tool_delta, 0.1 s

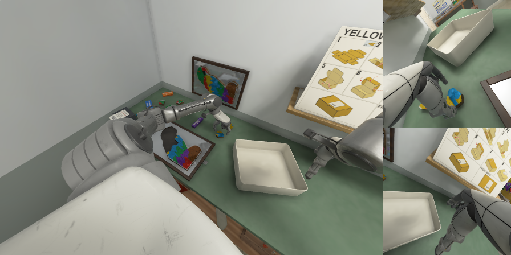R 403 414 225, 0 100 0, 77 0 64, 104, tips 9 -10 133, 25 112 135, 7 113 135, -11 113 131. L 189 673 585, 0 100 0, -92 0 39, 41, tips 12 -12 134, 16 -90 135, 6 -47 80, -11 -43 72. Base. Head 50 47. Camera 718, 0 73 68, 100 0 0

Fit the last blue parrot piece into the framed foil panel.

R500500500 L500500506500500499501t500500500i500500500m500500500r500499500 B500500500
